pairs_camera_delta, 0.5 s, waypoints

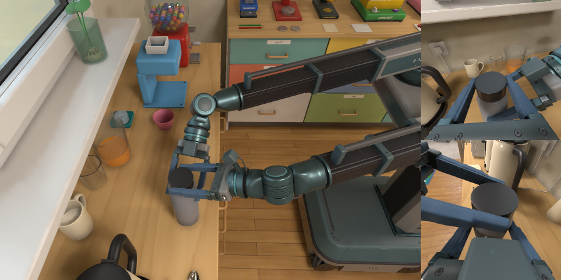R -71 140 741, -21 97 -11, -96 -19 20, 68. L -75 96 693, -92 0 40, 27 -73 63, 61. Camera 1573, -2 -66 -75

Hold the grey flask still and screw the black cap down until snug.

R: position x=+0 y=-1 z=-1 rotation rx=+0.3 ry=-0.5 rz=-0.1 grip=-10 | L: position x=+0 y=-1 z=+1 rotation rx=+0.5 ry=+13.8 rz=+15.6 grip=-10
